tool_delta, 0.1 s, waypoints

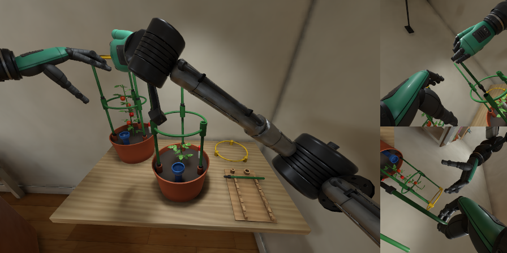R -123 23 407, 13 0 99, -99 0 13, 6, tips 16 36 124, 24 57 126, 6 58 125, -10 43 55, -22 42 50. L -266 82 394, 49 70 52, -48 71 -51, 95, tips 15 9 124, 21 -101 126, 4 -102 125, -13 -103 122, -28 -101 104. Base. Head -4 19. Camera 574, 1 49 87, 100 -1 0

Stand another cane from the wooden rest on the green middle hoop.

R501502500500500500494t502513496i498492497m499495498r500500500l501500500 L500499501499499499499t500500500i500498500m500500500r500500500l500500500 B500500500 E500500
